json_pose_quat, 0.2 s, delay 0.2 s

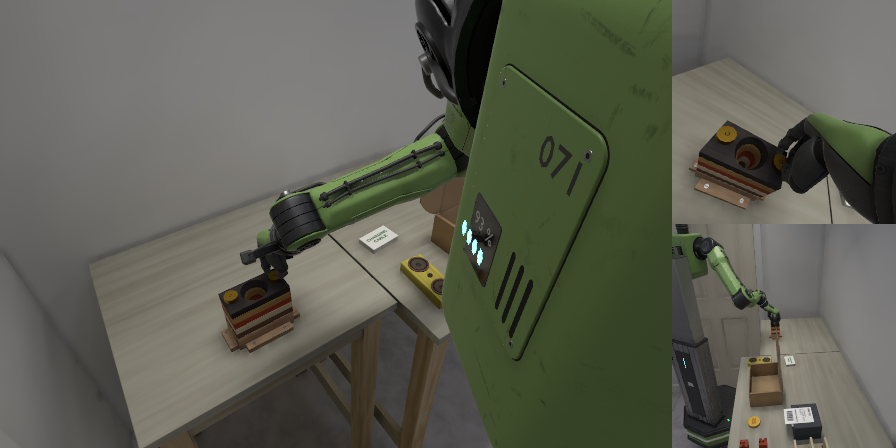R 285 -424 126, -1 0 -100, 39 -92 -1, 5, tips 9 45 118, 27 70 128, 4 62 127, -10 43 56. Base. Camera 210 135 686, -5 -78 -62, -100 8 -2
{"arm": {"position": [0.285, -0.424, 0.126], "rotation": [0.002, -0.980, -0.197, 0.003], "gripper": 0.005, "thumb": [0.009, 0.045, 0.118], "index": [0.027, 0.070, 0.128], "middle": [0.004, 0.062, 0.127], "ring": [-0.010, 0.043, 0.056]}, "base": [0.000, 0.000, 0.000]}

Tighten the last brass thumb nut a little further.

{"arm": {"position": [0.290, -0.427, 0.122], "rotation": [0.003, -0.980, -0.199, -0.001], "gripper": 0.040, "thumb": [0.013, 0.018, 0.124], "index": [0.024, 0.077, 0.125], "middle": [0.005, 0.077, 0.125], "ring": [-0.010, 0.041, 0.062]}}
